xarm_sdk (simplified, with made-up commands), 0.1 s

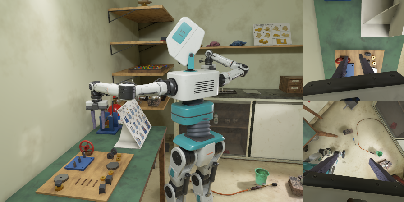R 300 -400 339, 0 0 -100, 0 -100 0, 128. L 229 605 182, 0 0 -100, -55 -84 0, 45. Base. Camera -1046 962 659, 84 -49 -24, -51 -86 -2
right.set_servo_cartesian([300.3, -399.6, 338.8, -179.9, 0.0, 0.0])
right.set_gripper_position(850)
left.set_servo_cartesian([229.3, 605.2, 182.1, 179.9, 0.0, -33.3])
left.set_gripper_position(302)
base.move(0.0, 0.0, 0.0)

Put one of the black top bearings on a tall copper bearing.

right.set_servo_cartesian([300.3, -399.7, 338.9, -179.9, 0.0, 0.0])
left.set_servo_cartesian([172.9, 624.1, 173.1, 179.9, 0.0, -31.8])
base.move(-0.2, 0.0, 0.0)
